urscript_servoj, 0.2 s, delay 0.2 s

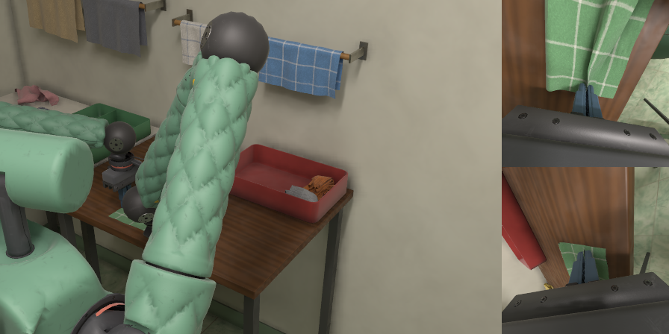R joints 142 -6 -132 130 -112 50 50, 573 118 24, 64 0 -77, -77 -1 -64, 2. L joints 121 67 -122 127 97 -80 -34, 600 346 16, 0 0 -100, -100 1 0, 2. Torso joints 456. Camera -357 -710 903, 73 48 -48, 56 -83 2
servoj([2.4722, -0.1069, -2.2994, 2.2703, -1.9482, 0.8742, 0.8670]) # right
rq_move(251) # right
servoj([2.1069, 1.1710, -2.1355, 2.2147, 1.6844, -1.4025, -0.6003]) # left
rq_move(250) # left
set_torso([0.456])

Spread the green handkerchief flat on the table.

servoj([2.4756, -0.1055, -2.2968, 2.2718, -1.9423, 0.8738, 0.8627]) # right
rq_move(197) # right
servoj([2.1091, 1.1833, -2.1334, 2.2317, 1.6795, -1.4057, -0.5934]) # left
rq_move(157) # left
